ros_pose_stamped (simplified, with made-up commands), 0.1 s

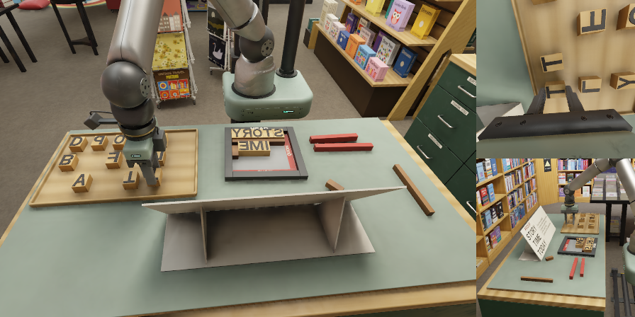R 472 -302 53, 0 0 -100, -100 3 0, 39. Camera 897 -152 498, -71 8 -70, 10 100 2
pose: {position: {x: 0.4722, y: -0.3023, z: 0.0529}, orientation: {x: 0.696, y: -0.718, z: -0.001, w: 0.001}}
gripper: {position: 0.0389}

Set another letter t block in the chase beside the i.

pose: {position: {x: 0.4690, y: -0.2904, z: 0.0751}, orientation: {x: 0.682, y: -0.732, z: -0.001, w: 0.001}}
gripper: {position: 0.0299}
